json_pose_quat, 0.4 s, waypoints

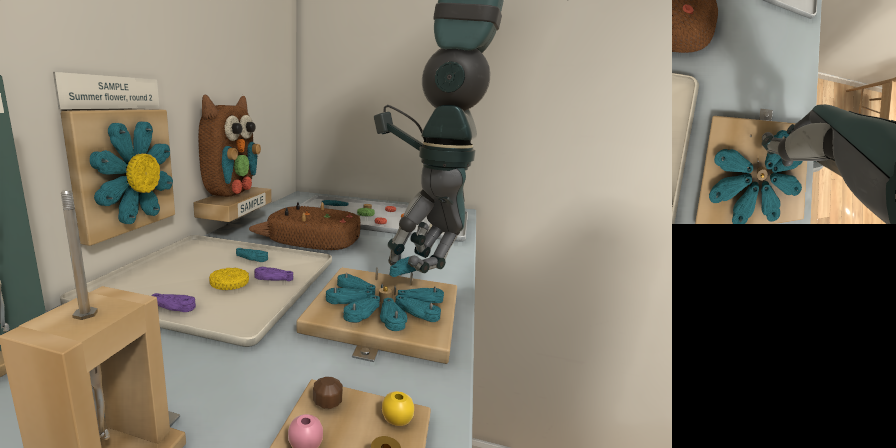R 396 108 52, 16 58 -80, -21 -77 -60, 0, tips 45 52 116, 21 42 63, 5 40 109. Base. Camera 154 565 259, 60 -75 -29, -78 -63 3
{"arm": {"position": [0.396, 0.108, 0.052], "rotation": [0.316, -0.939, 0.125, -0.046], "gripper": 0.000, "thumb": [0.045, 0.052, 0.116], "index": [0.021, 0.042, 0.063], "middle": [0.005, 0.040, 0.109]}, "base": [0.000, 0.000, 0.000]}

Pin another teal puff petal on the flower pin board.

{"arm": {"position": [0.393, 0.107, 0.052], "rotation": [0.314, -0.940, 0.122, -0.042], "thumb": [0.042, 0.054, 0.116], "index": [0.021, 0.041, 0.064], "middle": [0.005, 0.039, 0.108]}}
